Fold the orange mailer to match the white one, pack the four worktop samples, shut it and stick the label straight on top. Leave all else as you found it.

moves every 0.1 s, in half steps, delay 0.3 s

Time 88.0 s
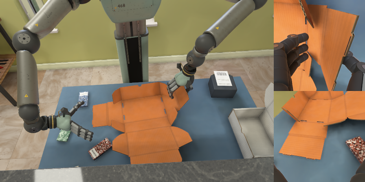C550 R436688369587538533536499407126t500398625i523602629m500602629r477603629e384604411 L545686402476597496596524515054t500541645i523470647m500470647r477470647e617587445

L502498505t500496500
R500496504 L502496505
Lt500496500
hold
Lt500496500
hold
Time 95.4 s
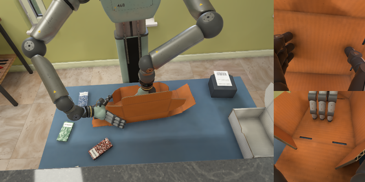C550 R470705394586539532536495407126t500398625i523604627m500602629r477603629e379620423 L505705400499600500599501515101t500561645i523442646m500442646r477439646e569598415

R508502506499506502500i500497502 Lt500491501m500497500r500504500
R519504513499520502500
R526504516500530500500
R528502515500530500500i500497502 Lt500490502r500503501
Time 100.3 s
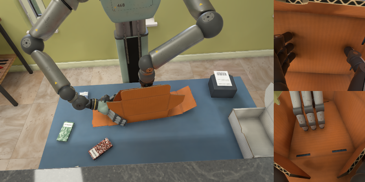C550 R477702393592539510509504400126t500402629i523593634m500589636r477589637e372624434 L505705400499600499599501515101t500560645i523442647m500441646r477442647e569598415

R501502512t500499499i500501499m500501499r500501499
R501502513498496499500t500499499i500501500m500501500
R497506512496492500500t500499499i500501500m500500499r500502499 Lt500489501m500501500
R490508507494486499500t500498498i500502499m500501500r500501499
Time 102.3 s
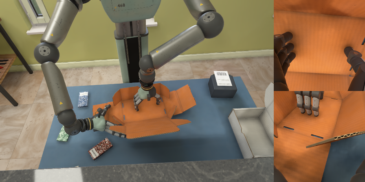C550 R469705378582539541549487414126t500398625i523603628m500602629r477602629e400619408 L505705400499600499599501515101t500560645i523442647m500441647r477442647e569598415

Ri500499500
hold
hold
R501506498495498498500 Lt500489502
R500510496491496496500 L503528503
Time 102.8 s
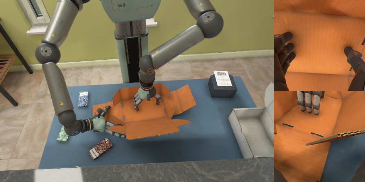C550 R469706378582539541550485414126t500397624i523602629m500602629r477602629e401619408 L505705400499600500599501515101t500560645i523442647m500441646r477442646e569598415

L503514503i500502500
Rt500501501 L501498503
R497510497 L499490502t500491502m500503501
L497478503t500496500i500502500m500503500r500502500
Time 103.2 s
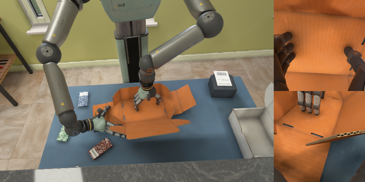C550 R469706378582539542550486415126t500397624i523601630m500602629r477602629e402619408 L506705400499600500599501515100t500559645i523441647m500442646r477441647e569598415

L501444503t500500499i500504500m500505500r500505500
L501410503t500499498i500507500m500507499r500508500
L500396500t500495499i500510500m500509500r500511500e512436497
Rt500502502i500502498e499502502 L506404501t500494499i500511500m500511500r500511500e512420499
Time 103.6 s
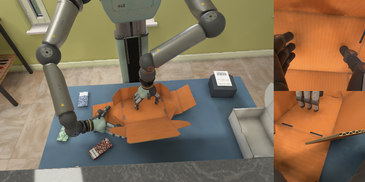C550 R469707378582539542550487414126t500397624i523601630m500602629r477602629e402619408 L506699400498600500599502515089t500552646i523444647m500445647r477443647e571594415

Ri500503498 L541436505t500494500i500512500m500511500r500512500e537428510
Rt500503502 L580470511501500503500t500495500i500512500m500512500r500512500e577462529
Ri500503498 L598482515499500517500t500494500i500512500m500512500r500512500e629486559
Ri500499500 L602484516497500531500t500493500i500512500m500512500r500512500
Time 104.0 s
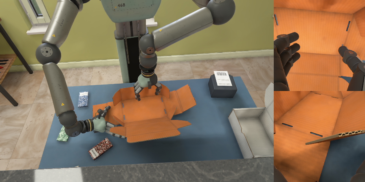C550 R469706378582539542550487415126t500397624i523601629m500602629r477602629e401619408 L509680400498600499599502515073t500547645i523456646m500457647r477455647e577579416

L601486514495500537500t500492500i500512500m500512500r500512500
Ri500499501 L601490514496500540500t500491500i500511500m500510500r500511500
L602492512495500541500t500490500i500505500m500505500r500505500
L604494511495500541500t500488500i500504500m500503500r500505500
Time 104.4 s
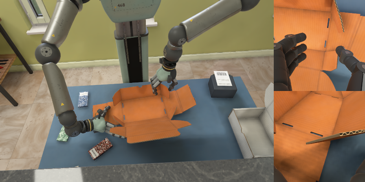C550 R469707378582539542550487415126t500397624i523601629m500602629r477602629e402618408 L531676403479598497597521514053t500541645i523470647m500470647r477469647e608578435

L607500510495500541500t500497500i500501500r500501500
L608502508493500541500t500493498i500506499m500506499r500506499
L605512509495500541500t500498500i500501500m500501500r500501500
L597524508495500541500t500495500
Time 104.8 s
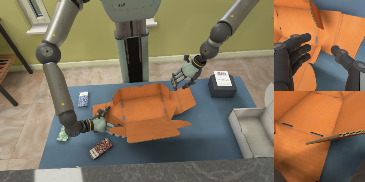C550 R469706378582539542550487415126t500397624i523603628m500602629r477602629e402618408 L553675405450586494585551513037t500530645i523476647m500476647r477476647e630583467

Rt500503502 L564552504494500543500t500493499i500502500m500502500r500503500
L523578502493498541500t500499500i500499500m500499500r500499500
L499562502495500526500t500499500
Ri500499500 L495526502498500510500
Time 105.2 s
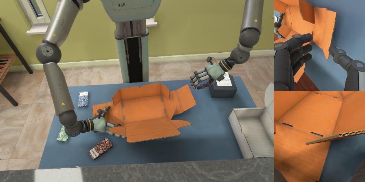C550 R469706378582539542551486415126t500397624i523603628m500602629r477602629e402618408 L573680406425566490565575510031t500526645i523478646m500478646r477478646e633589479

hold
Lt500499500
Ri500501499
Ri500503498
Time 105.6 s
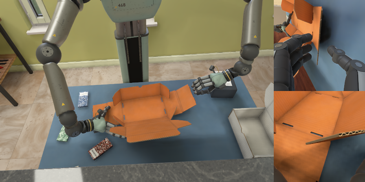C550 R469707378582539542551487415126t500397625i523601629m500602629r477602629e402618408 L573688407418556489555583508030t500525645i523478646m500477646r477477646e632594477

L496498498
L495498498
hold
Rt500503503i500499501 L496500500
hold
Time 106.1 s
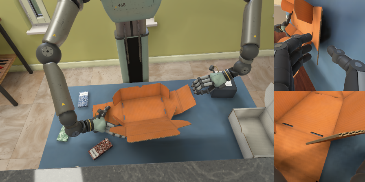C550 R469706378582539542551487415126t500398625i523603628m500602629r477602629e402618408 L573688406418556489555583508030t500525645i523477646m500477646r477477646e632594476

hold
Rt500503503 L479506497
L461514494
L455518493
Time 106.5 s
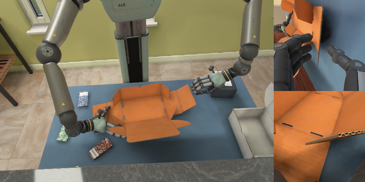C550 R469706378582539542551487415126t500397624i523603628m500602629r477602629e402618408 L572688406418556489555583508030t500525645i523477646m500477646r477477646e632594476

L455518493500498500500t500499500i500501500m500501500r500501500
Rt500504503 L452520494t500496500i500504500m500504500r500505500
L452520494e490514478
L462518497499500497500t500496500i500504500m500504500r500505500e491510476
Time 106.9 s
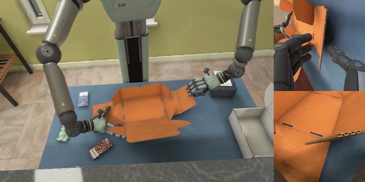C550 R469706378582539542550487415126t500397624i523603629m500602629r477602629e402618408 L564692405418556488555583509030t500524645i523477646m500477646r477477646e630598473

L473512497500500496500t500496500i500504500m500504500r500505500
L481500498501500487500t500496500i500504500m500504500r500505500
L485488500503500479500t500496500i500504500m500504500r500505500
L483478499504500471500t500496500i500504500m500504500r500505500
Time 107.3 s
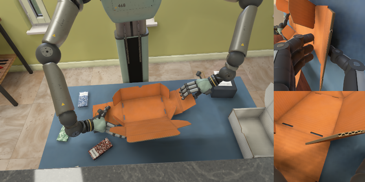C550 R469707378582539542551487415126t500397624i523603629m500602629r477602629e402618408 L555696404419558488557581509020t500520645i523483646m500482646r477483646e628600469

L481472498506500466500t500496500i500504500m500504500r500505500
Rt500504504 L476466496506500461500t500496500i500504500m500504500r500505500
L469466495507500459500t500496500i500505500m500505500r500505500
L461464494507502459500t500495500i500505500m500505500r500505500
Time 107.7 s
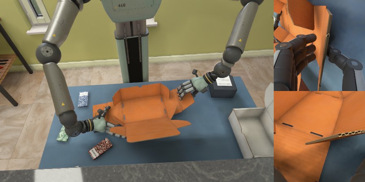C550 R469706378582539542551487415126t500397624i523603629m500602629r477602629e402618408 L553693403432572490572569511012t500516645i523487646m500486646r477488647e629595468

Rt500505504 L455464493507502459500t500501500i500505500m500505500r500505500e463464420
L449468493507500459500i500505500m500505500
L442470492505500459500t500499500i500500499m500500499r500501500
L440476491506502461500t500489496i500503498m500503498r500503498
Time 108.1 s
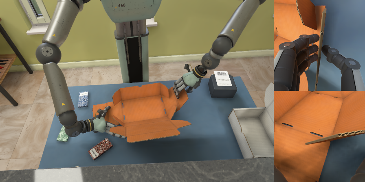C550 R469706378582539542551487415126t500397625i523603629m500602629r477602629e402618408 L546686402456590494589544513004t500513645i523492647m500492647r477494647e624588456

L443484490506500466500t500480492i500506497m500506497r500507496
Ri500499500 L447490492504500471500t500477488i500510496m500510496r500511495
Rt500505503 L453494492504500476500r500512494
Ri500500499 L463498495503500484500t500480489i500510495m500510495r500513493
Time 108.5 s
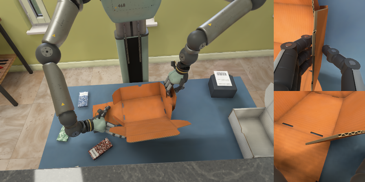C550 R469707378582539542551487415126t500397625i523603629m500602629r477602629e402618408 L533680400486599498598514515000t500511644i523494645m500494645r477495646e607582434

L471502496502500490500r500513494
L483504499i500510495e470494483
Rt500504503i500504497 L494506499e489498491
Ri500504496 L497504501500500500500
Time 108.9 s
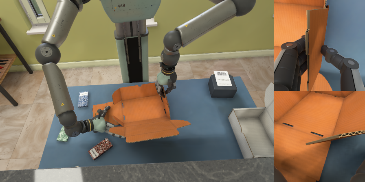C550 R469707378582539542551487415126t500398625i523599631m500602629r477602629e402618408 L527680399498600500599502514000t500510644i523495645m500495645r477495646e592580423

Ri500505496
Rt500503503
Ri500505496 L499500502
Ri500502498
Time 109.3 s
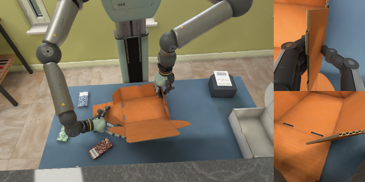C550 R469707378582539543551487415126t500398625i523600630m500602629r477602629e403618408 L526681399499600500599501515000t500510644i523495645m500495645r477495646e590580422

Ri500500499 L499506502
Ri500499500 L499508502
Ri500501499 L499508502
hold
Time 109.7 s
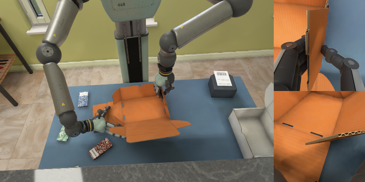C550 R469706378582539542551487415126t500397625i523602629m500602629r477602629e403618408 L526681399498600500599502515000t500510644i523495645m500495645r477495646e590580422

Ri500504497 Lt500481490i500511495
hold
Ri500503498
Ri500501500 L501510503
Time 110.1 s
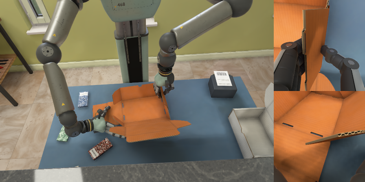C550 R469706378582539542551487415126t500397625i523602628m500602629r477602629e403618408 L526681399498600500599502514000t500510644i523495645m500494645r477495646e590580422

Ri500499501
L501512503
Ri500498501
Ri500499500 Lt500482491m500511495
Ri500499500 L501512503
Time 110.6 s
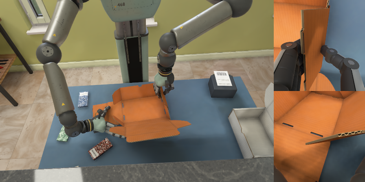C550 R469706378582539542551487415126t500398625i523603628m500602629r477602629e403618408 L526681399498600500599502514000t500510643i523494645m500494645r477495646e590580422

hold
Ri500501499
Ri500502498
Ri500503498
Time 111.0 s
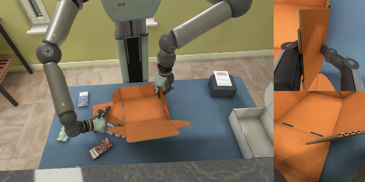C550 R469706378582539542551487415126t500398625i523600630m500602629r477602629e403618408 L526681399499600500599502514000t500510643i523494645m500494645r477495646e590580422

R500506500i500503497
R501500503495502498500i500503497
R503494503502506501500
R504488511506506501500i500503498
R501488518505506502500t500499499i500503498 L504512502
R502492531505506502500t500498498 Lt500483492i500512494m500512494r500514493
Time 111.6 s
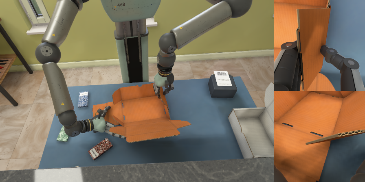C550 R470706378582539541548489413126t500400627i523600630m500602629r477602629e401618408 L525681399499600500599501514000t500510643i523494646m500494645r477495646e590580422

R500498539504506502500t500497498
R500502544502508501500t500498498
R501506546500512500500
R502504545500514500500i500498502
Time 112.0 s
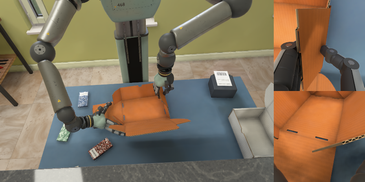C550 R469705383583539539545494411126t500399626i523604627m500602628r477602629e393618412 L526681399499600500599501514000t500510643i523494646m500494645r477495646e590580422

R504500541500512500500
R504498526i500497503
R503500512500502500500i500495504
hold
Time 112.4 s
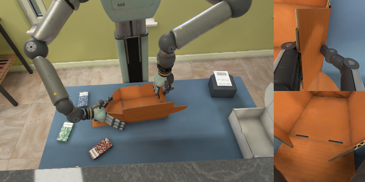C550 R470705392587539531536494407126t500398625i523605626m500602628r477602629e381621423 L526681399499600500599501514000t500510643i523494646m500494645r477495646e590580422

Ri500494505
Ri500495504
hold
R511502509500510500500i500495504
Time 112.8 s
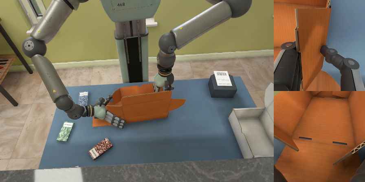C550 R470705393587539530534494406126t500398625i523603628m500602628r477602629e380621424 L526682399499600500599501514000t500510643i523494646m500494645r477495646e590580422

R521502516502524501500 Lt500484493i500513493
R527500518503528503500i500495503 L501512503t500480490i500510496m500510496r500512495
R528500515501526503500
R526494509508520501500
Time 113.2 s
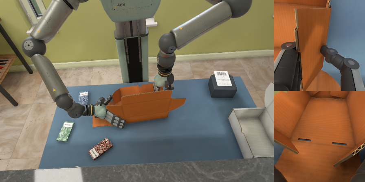C550 R472705394590539522526494404126t500398625i523603628m500602628r477602629e376623430 L526682399499600500599501514000t500510643i523494646m500494645r477495646e590580422

R522484510519510502500i500497502
R515486506516502503500
Ri500499501
hold
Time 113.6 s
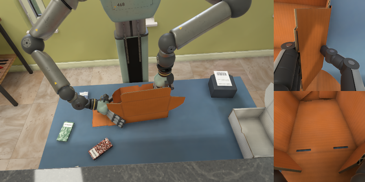C550 R475703394592539509509501400126t500398625i523600630m500602628r477602629e371625437 L526682399499600500599501514000t500510643i523494646m500494646r477494647e590580422

Ri500500501
Ri500499501
hold
R507498503i500498501m500498501r500498501
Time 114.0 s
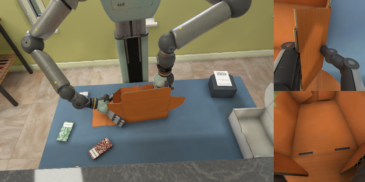C550 R476703395591539510509505400126t500398625i523602629m500602628r477602629e371624436 L526682399499600500599501514000t500509643i523494646m500494646r477494647e590580422

Ri500499501m500494504r500494504
R506498501500498500500m500490505r500491505
Rm500489507r500489507
R506498501m500501500r500488508
R505498502498498499500m500502499r500488508
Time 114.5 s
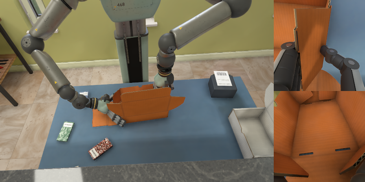C550 R476703395591539510509505401126t500398625i523603628m500597632r477597632e372624436 L526682399499600500599501514000t500509643i523494646m500494646r477494647e590580422

Rt500501501m500499501r500499500
R506498501t500503503i500497502m500496502r500499500
Rt500504503m500496502
R504498500500500500500r500497501
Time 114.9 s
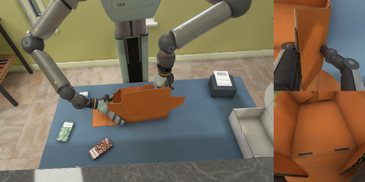C550 R476703394591539510509504400126t500398625i523603628m500596633r477590637e372624436 L526682399499600500599501514000t500509643i523494646m500494646r477494647e590580422

R504498500t500503503i500500501m500498501
R504498500498500499500m500498501r500497501e501496492
Rt500502502i500499501r500498502
Ri500497502m500499501
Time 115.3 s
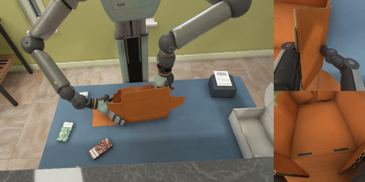C550 R476703394591539510509504400126t500400626i523601629m500594634r477589636e372625436 L526682399499600500599501514000t500509643i523494646m500494646r477494647e590580422

Ri500497502
Rt500503502m500498501r500498501 Lt500482491i500511495m500511495r500513493
hold
Rr500497501
R506494501502500501500
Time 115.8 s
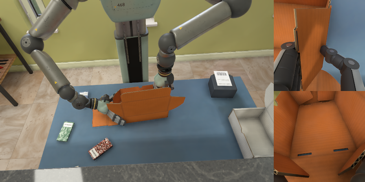C550 R476702394592539509508504400126t500400627i523601630m500594634r477589637e371624436 L526682399499600500599501514000t500509643i523494646m500494646r477494647e590580422

R506490501505502502500
R506488501508502501500t500502502
R506488501509504500500m500498501r500497502
R506486501509504500500t500503503i500498502
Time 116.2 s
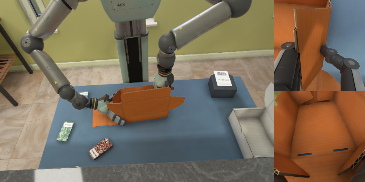C550 R476702394592539509508505400126t500400627i523600630m500593634r477588637e371623436 L526682399499600500599501514000t500509643i523494646m500494646r477494646e590581422

R506488501508502501500
Ri500498501r500496503
R504498500t500501501i500499500m500499501
R504500500
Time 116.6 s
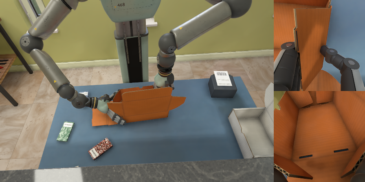C550 R477699393592539509506511401126t500401627i523599631m500592634r477589637e371623436 L526682399499600500599501514000t500510643i523494646m500494646r477494646e590580422

R504500500
R504500500r500496502
hold
hold
R504500500
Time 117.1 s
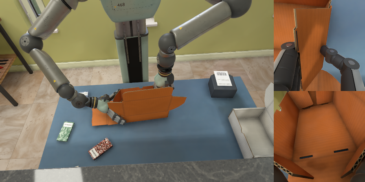C550 R477699393592539509505511401126t500400627i523598632m500592635r477588637e371623436 L526682399499600500599501514000t500510643i523494646m500494646r477494646e590580422

R504502500
R503502499
R503502499t500502502i500499500m500498501 L501512503
hold
Ri500499501
Rt500503502m500498501
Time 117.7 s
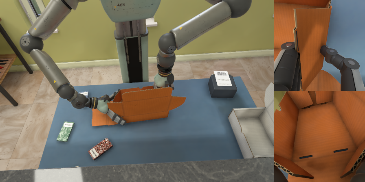C550 R477700393592539509505511401126t500400627i523598632m500592635r477588638e371623436 L526682399499600500599501514000t500509643i523494646m500494646r477494646e590581422

hold
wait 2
R504500500m500498502r500497502
Rt500501501
R503500499m500497502
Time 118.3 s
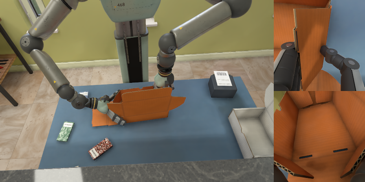C550 R477700393592539510506511401126t500401628i523597633m500590636r477588638e371623436 L526682399499600500599501514000t500509643i523494646m500494646r477494646e590581422

hold
hold
Rr500498501 Lt500483492i500512494m500512494r500512494
Rt500502502
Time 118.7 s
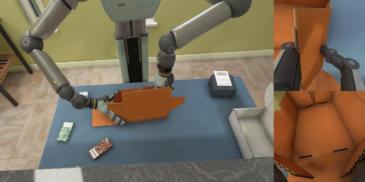C550 R476700393592539510505511401126t500401627i523597633m500590636r477587638e371623435 L526682399499600500599501514000t500509643i523494646m500494646r477494646e590581422

hold
Rr500499501
R504498502500500500500
R504496500496500500500m500497502
R506494501494500499500r500498501
R506494501494500499500
R506494501494502499500i500499500m500496502 L501510503t500490496i500506497m500507497r500507497
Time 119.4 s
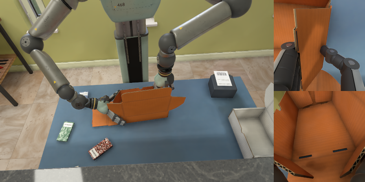C550 R476700393592539509505511401126t500400627i523597633m500589636r477587639e371623436 L526682399499600500599501515000t500510643i523494646m500494646r477495646e590581422

R506498501 L501508503t500499500i500501500m500501500r500501500
Rr500499500 L499506502t500501500i500499500m500499500r500499500
R505502502500500500500 L499504502
L501502503t500501500i500499500m500499500r500499500
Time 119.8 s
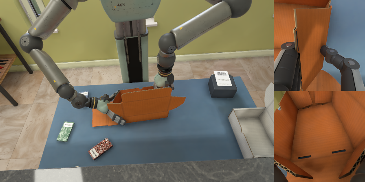C550 R477699392592539507505507400126t500400627i523596633m500589637r477586639e370623436 L526682399499600500599501515000t500510643i523494646m500494646r477494646e590581422

L501500503i500499500m500499500r500499500
R505498502 L501490503500500511500t500504501i500495500m500495500r500495500
L504474502496500529500t500511501i500489500m500489500r500487499
Rt500503502m500498501r500498501 L499464502493500541500t500516501i500486500m500486500r500485500
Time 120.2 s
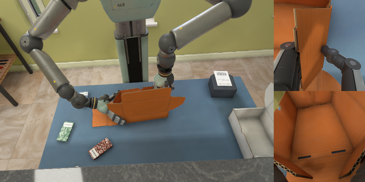C550 R477700392592539508506507400126t500400627i523596633m500589637r477586639e371623436 L526682399499600500599501514002t500512643i523492646m500492646r477493647e590581422

Rr500498502 L490464502493500541500t500517501
L482470501496500540500t500514500
Rt500502502i500500501m500497502r500497502 L480482500495500541500t500510500
Rt500502502i500499501 L483490499494500548500t500505500e558536567
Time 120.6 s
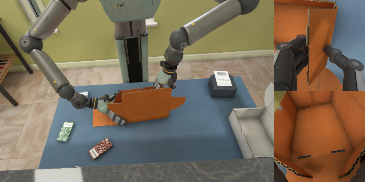C550 R477700392592539508505507400126t500401628i523596633m500588637r477586639e371623436 L525676399478597497596523514024t500524644i523482646m500482646r477481646e606582433

Rt500503502m500496502r500496501 L487496501493500556500t500501500e558544578
Rt500503502i500498501r500497501 L493498501491498560500t500498500e552548582
L497498503491498561500t500496500
Rt500503503i500499501m500497502r500497502 L505506502492500549500t500494500
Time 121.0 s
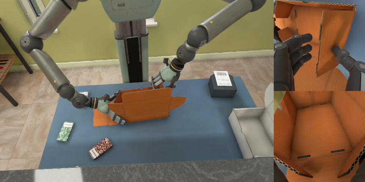C550 R477700392592539507505507400126t500402629i523595633m500588638r477584640e371623436 L520672398447585494584553512041t500536645i523478646m500478646r477477647e618589447

Ri500499501m500496503r500496503 L522522505t500493500
Rr500495503 L528534506500500500500t500494501
Rt500504503i500497501m500494503r500494503 L525538507504500482500t500496501
Rt500505504i500497502m500494503r500493503 L519532506504500476500t500499501
